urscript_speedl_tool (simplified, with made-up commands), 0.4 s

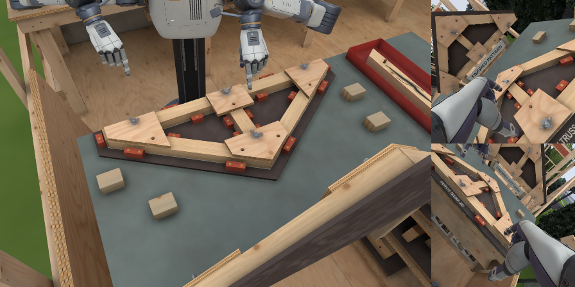R -306 643 804, 0 100 0, 64 0 -76, 62, tips 15 -6 125, 15 99 126, 7 44 74, -10 40 66, -22 39 60. L 104 644 759, 0 100 0, -18 0 98, 62, tips 15 6 125, 15 -99 125, 7 -44 74, -9 -40 66, -21 -39 59. Camera 817, 1 80 60, 100 -1 0

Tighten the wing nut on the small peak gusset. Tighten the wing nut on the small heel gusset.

halt
